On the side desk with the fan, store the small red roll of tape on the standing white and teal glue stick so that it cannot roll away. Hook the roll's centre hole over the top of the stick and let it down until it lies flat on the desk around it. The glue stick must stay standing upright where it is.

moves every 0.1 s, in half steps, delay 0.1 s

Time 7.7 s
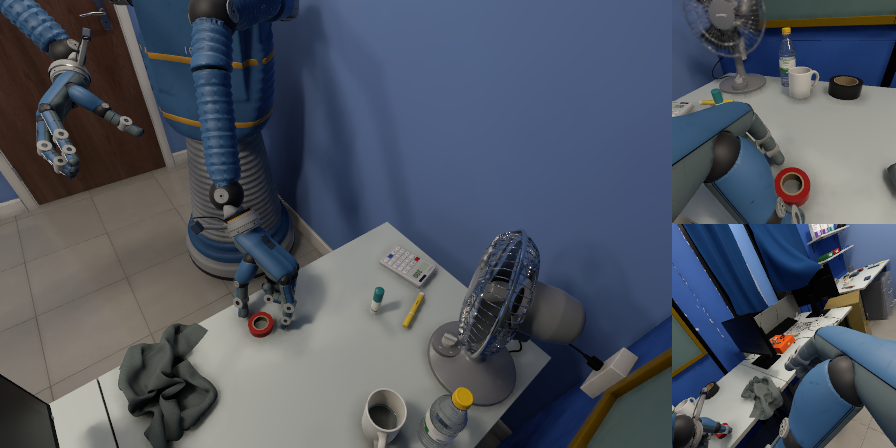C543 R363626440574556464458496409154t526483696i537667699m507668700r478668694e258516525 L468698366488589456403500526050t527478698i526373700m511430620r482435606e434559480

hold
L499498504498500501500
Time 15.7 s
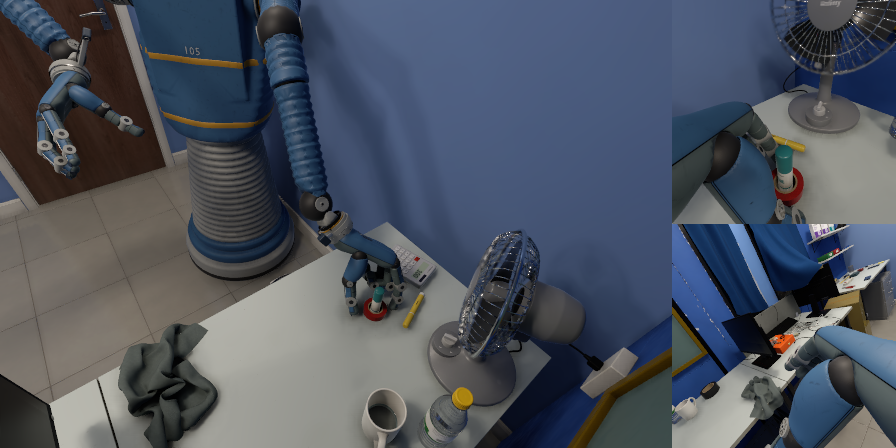C543 R363626440574556464458496409154t526483696i537667699m507668700r478668694e258516525 L540699379509588454402500481056t527483698i526372700m511431615r482436602e471563478

Lr500500503
L498492505t500497500
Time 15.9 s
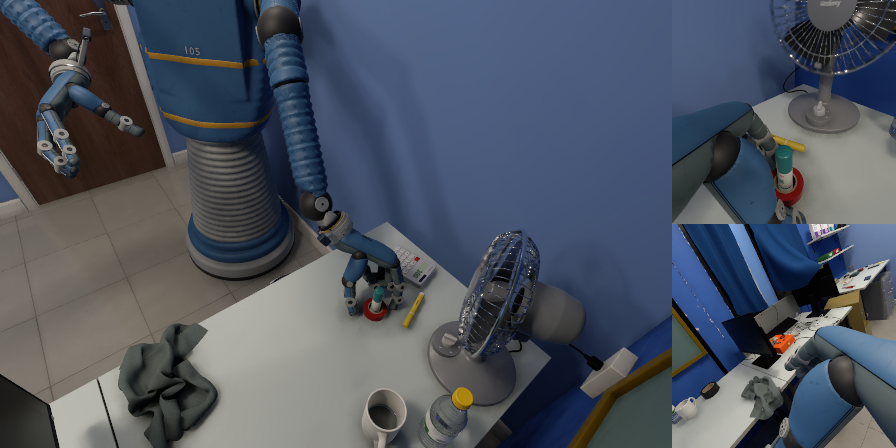C543 R363626440574556464458496409154t526483696i537667699m507668700r478668694e258516525 L540699379509588454402500481054t526481698i526372700m511430618r482436605e471563478

L495480510m500500501
L494462519
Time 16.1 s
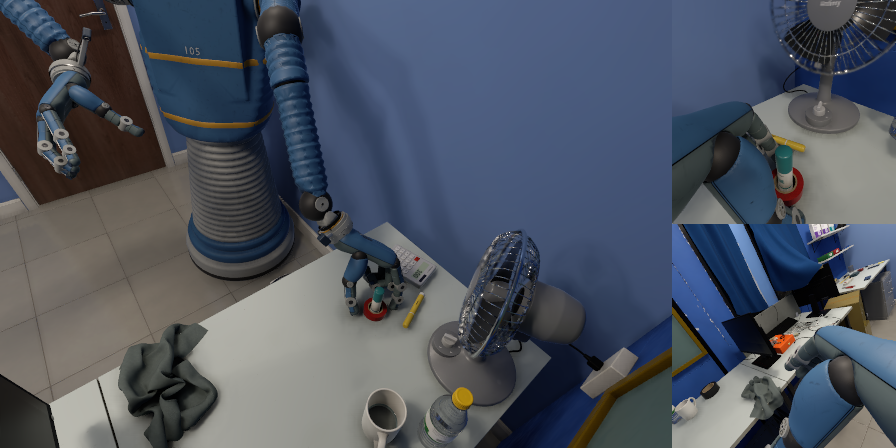C543 R363626440574556464458496409154t526483696i537667699m507668700r478668694e258516525 L540698379509588454402500481053t526480698i526372700m511430619r482436606e471563478

L490438531
L485418546
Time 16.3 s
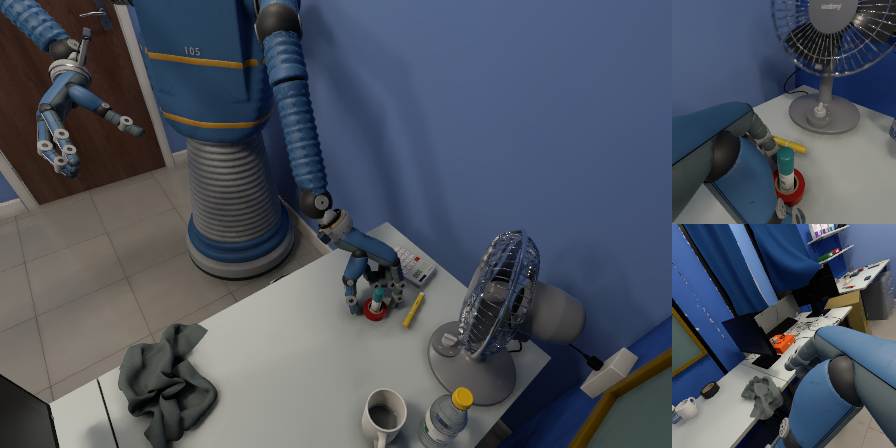C543 R363626440574556464458496409154t526483696i537667699m507668700r478668694e258516525 L540697380509588454402500481052t526479698i526372700m511430619r482436606e470561478

L481402564e462400513
L474392577e452390519
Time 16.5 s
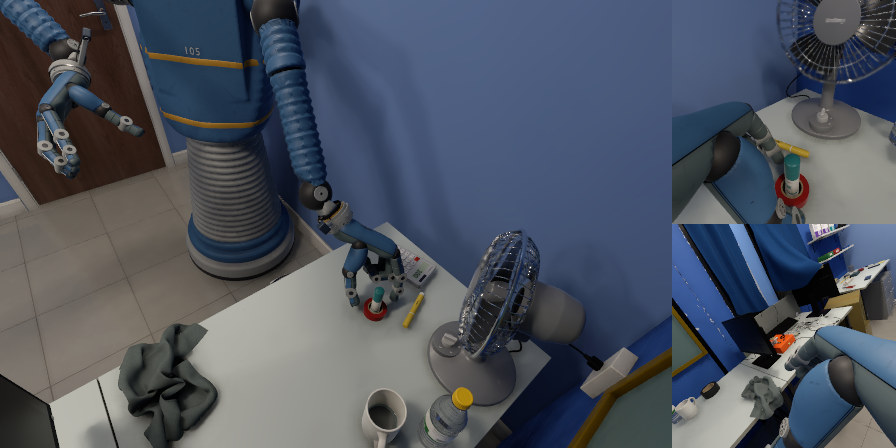C543 R363626440575556464458496409154t526483696i537667699m507668700r478668694e258516525 L539691383509588453402500481052t526479698i526372700m511430619r482436606e468553479

L472390589e444388527
L469394592e446394532
